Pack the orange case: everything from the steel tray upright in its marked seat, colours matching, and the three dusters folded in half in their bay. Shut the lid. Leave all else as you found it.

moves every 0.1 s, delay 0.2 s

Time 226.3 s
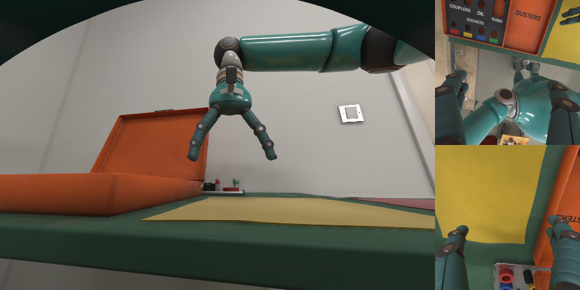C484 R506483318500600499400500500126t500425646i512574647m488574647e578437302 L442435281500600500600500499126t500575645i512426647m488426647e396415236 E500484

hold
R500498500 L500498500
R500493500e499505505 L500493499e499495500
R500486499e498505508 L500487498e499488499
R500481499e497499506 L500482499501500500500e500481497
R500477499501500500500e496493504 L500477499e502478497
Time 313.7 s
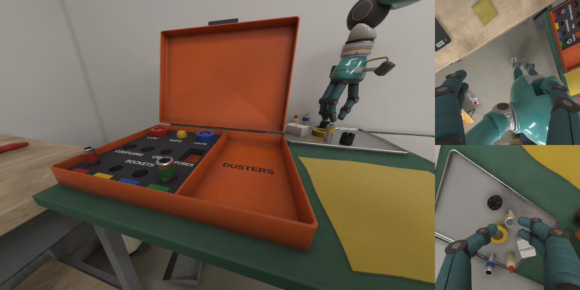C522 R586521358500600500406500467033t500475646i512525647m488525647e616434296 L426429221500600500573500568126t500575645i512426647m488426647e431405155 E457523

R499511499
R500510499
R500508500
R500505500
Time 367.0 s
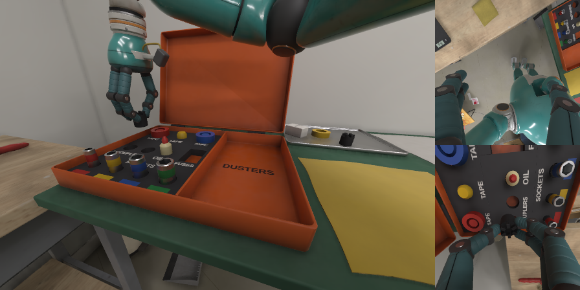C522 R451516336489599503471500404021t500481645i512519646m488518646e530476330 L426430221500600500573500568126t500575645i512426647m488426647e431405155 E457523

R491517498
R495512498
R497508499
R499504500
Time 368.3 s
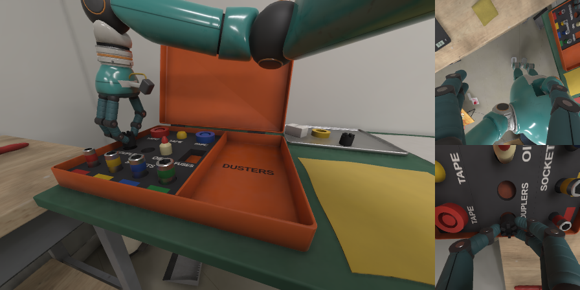C522 R444527335488599503472500404021t500481645i512519646m488518646e525481328 L426430221500600500573500568126t500575645i512426647m488426647e431405155 E457523

R500506500
R500506500
R500505500
R500504500
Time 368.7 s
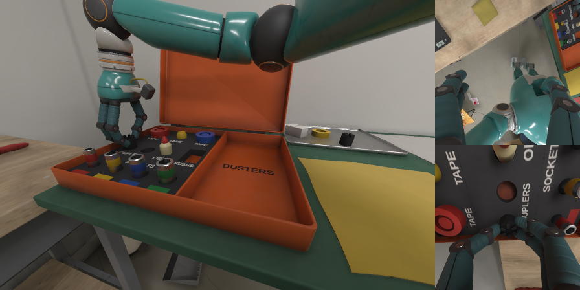C522 R444530335488599503472500404021t500481645i512519646m488518646e525482327 L426430221500600500573500568126t500575645i512426647m488426647e431405155 E457523

R500503500
hold
hold
hold
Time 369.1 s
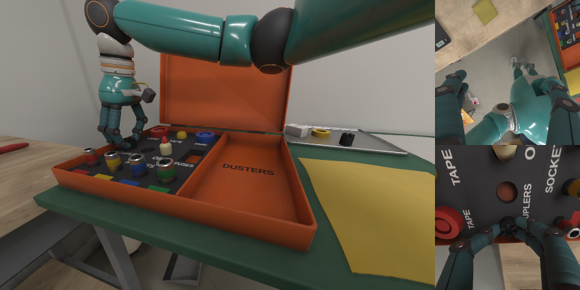C522 R444531335488599503472500404021t500481645i512519646m488518646e525483327 L426430221500600500573500568126t500575645i512426647m488426647e431405155 E457523

Rt500507498i500494498m500494498
Rt500499500i500499500m500499500
Rt500499500i500502500m500502500
Rt500498500i500503500m500503500
Rt500497500i500504500m500504500
Rt500493500i500507500m500508500
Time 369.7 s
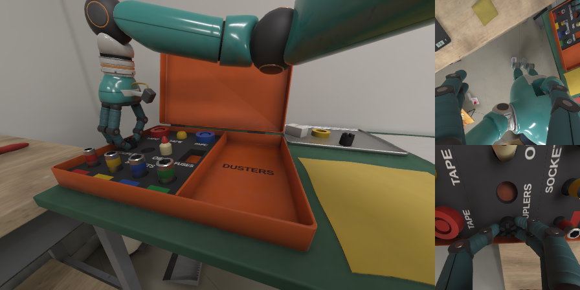C522 R444531335488599503472500404023t500479645i512520647m488519646e525483327 L426430221500600500573500568126t500575645i512426647m488426647e431405155 E457523

hold
hold
Rt500498500
hold
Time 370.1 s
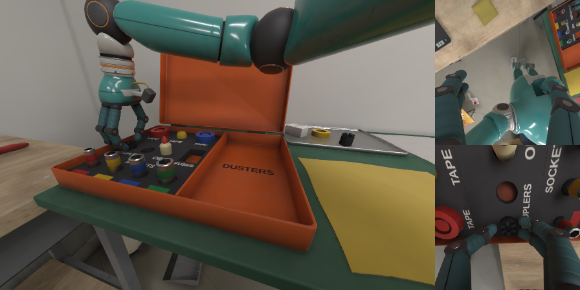C522 R444531335488599503472500404036t500473645i512526647m488526647e525483327 L426430221500600500573500568126t500575645i512426647m488426647e431405155 E457523

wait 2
R500497500t500499500i500501500m500501500
R500492500
R500484500t500499500
R501478500
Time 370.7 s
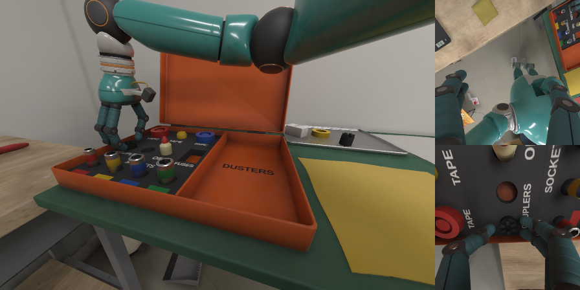C522 R444530335488599503472500404041t500471645i512528647m488528647e525483327 L426430221500600500573500568126t500575645i512426647m488426647e431405155 E457523

R505472500
R513470499500501499500
R527477499499504498500
R540486498499507497500e532493512
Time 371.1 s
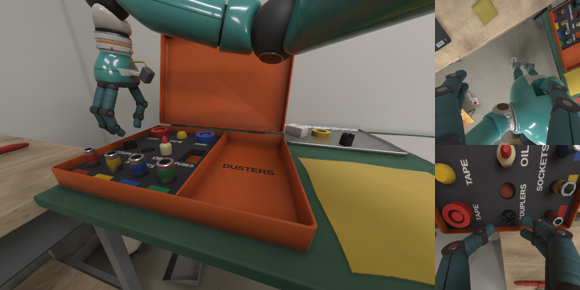C522 R446520335488599503472500404042t500470645i512529647m488529647e525479328 L426430221500600500573500568126t500575645i512426647m488426647e431405155 E457523

R548493498498508496500e539495512
R549496498498508496500e540496510
R548496498498508497500e543488508
R548497498498507497500e543486505
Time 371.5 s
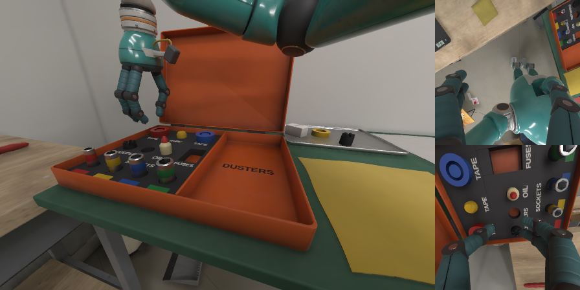C522 R463514334493600503463500407042t500470645i512529647m488529647e537475333 L426430221500600500573500568126t500575645i512426647m488426647e431405155 E457523

R548496498498507496500
R549498497498507496500
R548499497499507497500
R548498497499506499500
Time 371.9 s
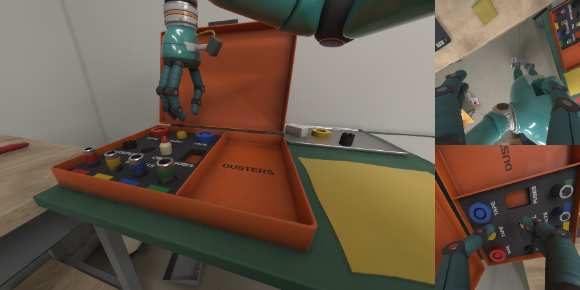C522 R482513333497600502454500411042t500470645i512529647m488529647e556471335 L426429221500600500573500568126t500575645i512426647m488426647e431405155 E457523

R549499496499506500500
R549500496500505500500
R549500495500505500500
R549500495500505501500
